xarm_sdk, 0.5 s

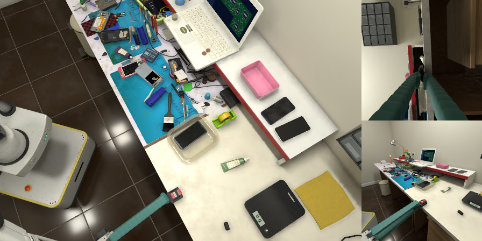R 965 -54 11, 62 78 2, -12 13 -98, 7. Camera 1048 -115 1179, -8 35 -93, 96 27 1
arm.set_servo_cartesian([965.1, -53.8, 11.3, -88.6, 9.9, -38.1])
arm.set_gripper_position(30)

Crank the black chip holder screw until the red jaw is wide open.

arm.set_servo_cartesian([965.9, -55.1, 5.1, -95.3, -38.0, -36.7])
arm.set_gripper_position(0)
